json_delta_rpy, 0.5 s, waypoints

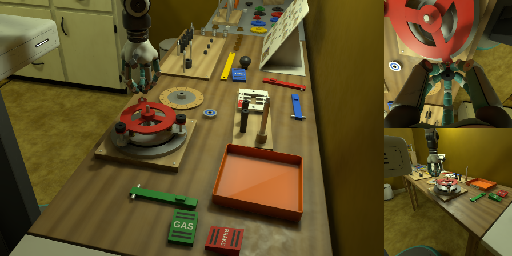R 403 236 129, 0 0 -100, -77 64 0, 23, tips 0 -20 147, 19 -6 146, 12 16 146, -12 16 147, -20 -6 146. Camera 787 -616 613, -21 80 -56, 96 27 2

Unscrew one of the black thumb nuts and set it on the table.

{"arm": {"position": {"x": -11.4, "y": 29.8, "z": 9.4}, "rotation": {"roll": -0.2, "pitch": 0.0, "yaw": -20.6}, "grip": 0.05, "thumb": {"thumb_x": 0.0, "thumb_y": 12.0, "thumb_z": -6.2}, "index": {"index_x": -13.0, "index_y": 2.0, "index_z": -7.0}, "middle": {"middle_x": -9.0, "middle_y": -10.0, "middle_z": -7.0}, "ring": {"ring_x": 10.2, "ring_y": -11.1, "ring_z": -8.3}, "little": {"little_x": 14.1, "little_y": 2.0, "little_z": -7.1}}}
